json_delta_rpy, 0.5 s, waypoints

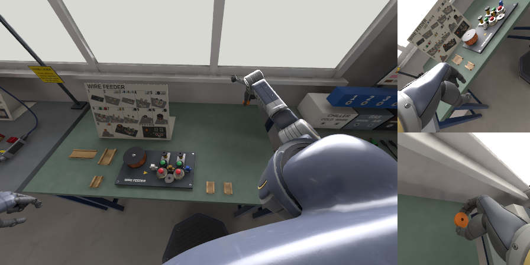R 564 -587 106, 0 -1 -100, 52 -85 1, 34, tips 15 23 124, 24 72 125, 7 71 125, -10 41 57, -22 41 52. L 400 438 131, 1 -1 -100, -62 78 -1, 17, tips 15 -24 125, 16 -69 126, 7 -43 74, -10 -41 66, -22 -39 59. Base. Head -26 52. Camera 102 -32 634, 56 -27 -78, -44 -90 0

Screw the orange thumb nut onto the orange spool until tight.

{"right": {"position": {"x": -54.5, "y": 70.9, "z": 0.0}, "rotation": {"roll": 0.5, "pitch": 0.2, "yaw": 15.9}, "grip": 0.20, "thumb": {"thumb_x": 2.0, "thumb_y": 19.5, "thumb_z": -4.5}, "index": {"index_x": -1.4, "index_y": -10.9, "index_z": -2.2}, "middle": {"middle_x": -0.3, "middle_y": -8.9, "middle_z": -2.5}, "ring": {"ring_x": -0.9, "ring_y": 1.6, "ring_z": -1.5}, "little": {"little_x": 0.4, "little_y": 0.1, "little_z": 0.0}}, "left": {"position": {"x": -0.3, "y": 0.4, "z": -0.1}, "rotation": {"roll": -0.2, "pitch": -0.1, "yaw": 0.0}, "grip": 0.17, "thumb": {"thumb_x": 0.2, "thumb_y": -0.1, "thumb_z": 0.0}, "index": {"index_x": 0.0, "index_y": 0.2, "index_z": 0.0}, "middle": {"middle_x": 0.0, "middle_y": -0.1, "middle_z": 0.2}, "ring": {"ring_x": 0.0, "ring_y": 0.0, "ring_z": 0.2}, "little": {"little_x": 0.2, "little_y": 0.0, "little_z": 0.0}}, "base": {"forward": 0.4, "left": 0.0, "turn_left": 0.0}, "head": {"pan": 0.1, "tilt": 0.0}}
